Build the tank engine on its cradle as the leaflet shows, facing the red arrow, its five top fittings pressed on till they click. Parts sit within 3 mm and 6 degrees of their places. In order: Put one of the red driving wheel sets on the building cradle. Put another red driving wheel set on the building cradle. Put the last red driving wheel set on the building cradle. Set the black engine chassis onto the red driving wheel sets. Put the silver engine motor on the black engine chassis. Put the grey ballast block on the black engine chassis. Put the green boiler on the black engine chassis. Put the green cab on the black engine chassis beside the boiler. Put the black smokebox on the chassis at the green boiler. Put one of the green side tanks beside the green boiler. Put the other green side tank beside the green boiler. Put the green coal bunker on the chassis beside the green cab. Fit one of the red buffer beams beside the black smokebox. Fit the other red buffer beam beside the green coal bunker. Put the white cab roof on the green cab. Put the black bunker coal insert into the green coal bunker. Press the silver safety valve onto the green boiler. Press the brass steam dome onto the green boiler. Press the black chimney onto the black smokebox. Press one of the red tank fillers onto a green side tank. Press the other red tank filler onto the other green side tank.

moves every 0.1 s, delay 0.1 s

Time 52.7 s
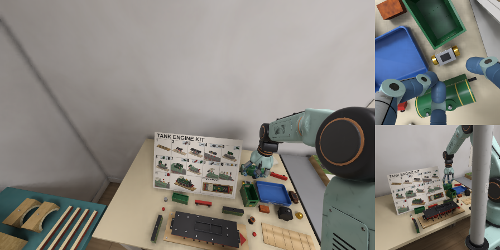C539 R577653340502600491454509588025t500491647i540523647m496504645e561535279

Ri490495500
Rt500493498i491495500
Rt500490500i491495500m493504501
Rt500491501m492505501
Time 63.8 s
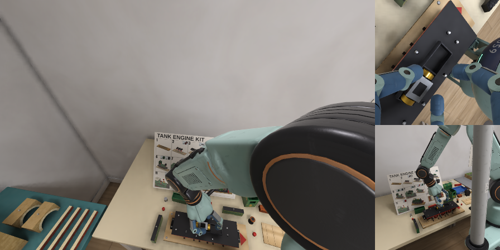C539 R516649288539589476499475403041t500472646i525514647m475514646e527524262

R524496493516534495500
R524499493515534495500
R524502494514535496500
R524503494514536496500
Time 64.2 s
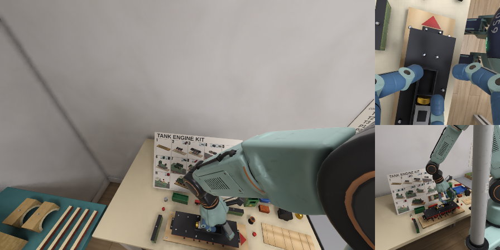C539 R526647285533592480450499414041t500472646i525514647m475514646e535519256

R525504493514536496500
R524504493514535497500
R524503493513535497500
R524503494512536498500
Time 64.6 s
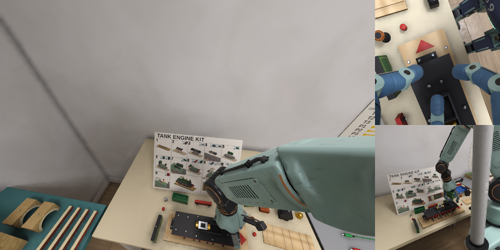C539 R538649282527595484410518461041t500472646i525514647m475514646e543516249

R523504497511536498500
R523504500511536498500
R523504504510536498500
R524505506510537499500
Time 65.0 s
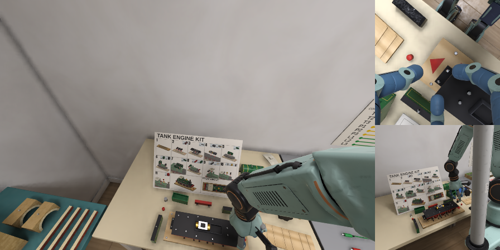C539 R548651282521597487404523518041t500472646i525514647m475514646e547515247

R526505507510537499500
R527505505509537499500
R527505503508537500500
R529505501507537500500
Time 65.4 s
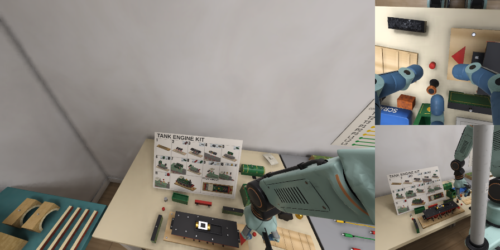C539 R560654284514598490430517570041t500472646i525514647m475514646e551515248

R530505499507537500500
R530504497507537501500
R530504495506537501500
R529505492505538501500
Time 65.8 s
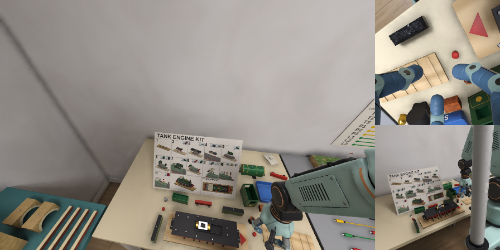C539 R571655284508599493473509596041t500472646i525514647m475514646e554516249

R528505490504538502500
R527505488504537502500
R525505486503537502500
R523505484503537502500
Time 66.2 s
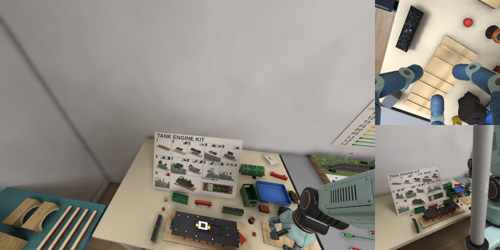C539 R585658279501600497537502593041t500472646i525514647m475514646e562517250

R522505484502538503500
R520506483501537504500
R517506482501537504500
R516506482500538504500
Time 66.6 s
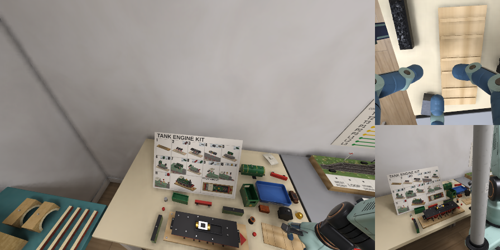C539 R594661272495600501582504557041t500472646i525514647m475514646e569518249

R516506485499537504500
R518507488499537505500
R521507491499536505500
R521506494498533505500
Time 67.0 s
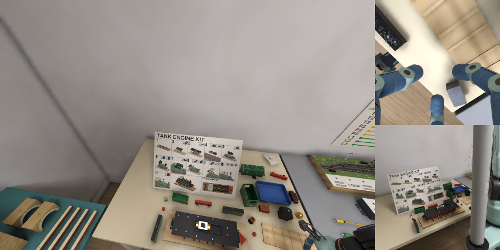C539 R602663266489599505599511502041t500472646i525514647m475514646e578521249

R518506495498528504500
R515506496498523503500
R511505497499517503500
R508505498499512502500
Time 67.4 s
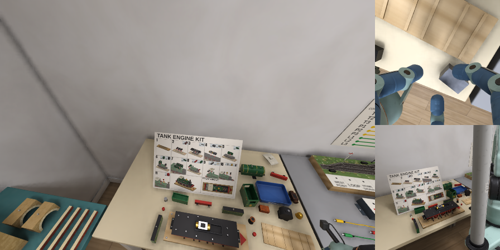C539 R609666264485599507591517463041t500472646i525514647m475514646e585524250

hold
hold
R500500500500500500500
hold
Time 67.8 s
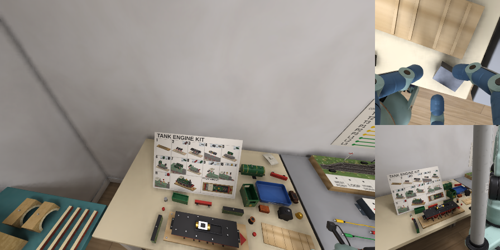C539 R611667264484598508588517456041t500472646i525514647m475514646e586525250

hold
R501504499
R501509498
R501511499
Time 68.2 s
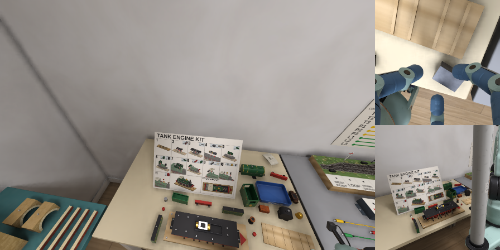C539 R611668263484598508588518456041t500472646i525514647m475514646e587526250

R501511499
R501509500
R500506500
R500503500
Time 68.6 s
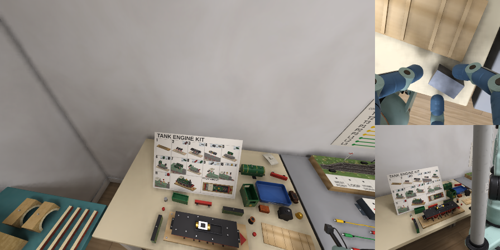C539 R611672263484598508588518456041t500472646i525514647m475514646e591529252

hold
hold
Ri495497500m505498501
Ri496497501
Ri496497501m504498501
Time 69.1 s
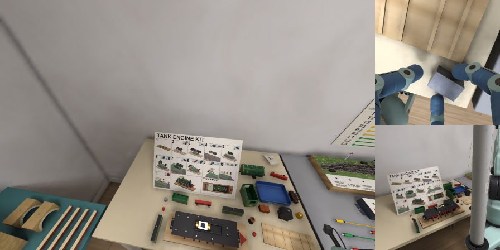C539 R611673263484598508588517456040t500472646i524514647m476514647e592529252

Ri496498501m504497501
Ri494497500m505497500
Ri494497499m506497499
Ri493497499m506496499
